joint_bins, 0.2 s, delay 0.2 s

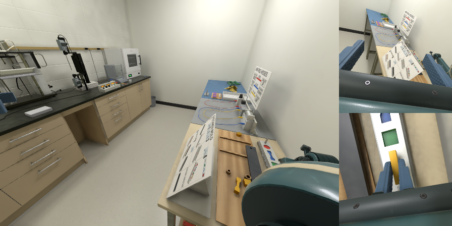R joints -38 33 64 94 -133 71 4, 159 -715 68, 30 -37 -88, -77 -64 0, 12. L joints 46 30 5 122 -83 79 -1, 412 139 518, 34 -94 -7, -93 -35 13, 110. Torso joints 493. Base. Camera 110 -42 598, 78 -40 -49, -46 -89 0

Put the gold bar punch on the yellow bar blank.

128 128 128 128 129 127 126 19 128 128 128 128 128 128 128 255 128 128 128 128
